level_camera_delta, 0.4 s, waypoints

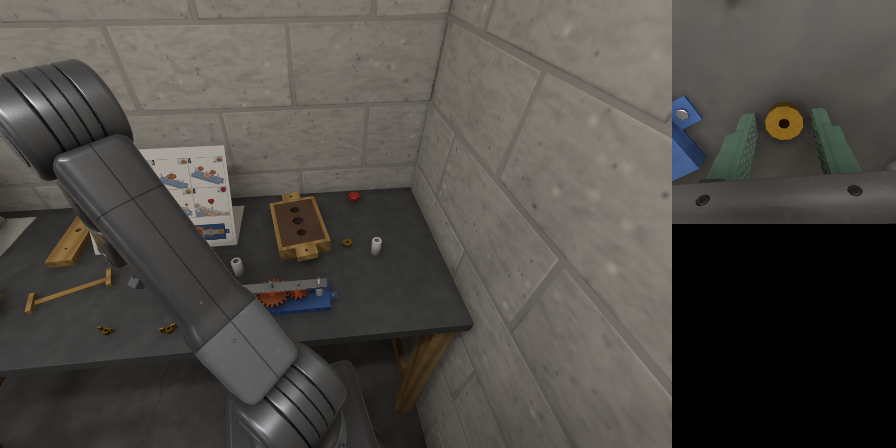R -392 682 468, 1 100 0, -96 1 29, 43. Base. Camera 705, 0 69 73, 100 0 0

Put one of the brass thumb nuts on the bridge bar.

R500510500500500500500 B500500500
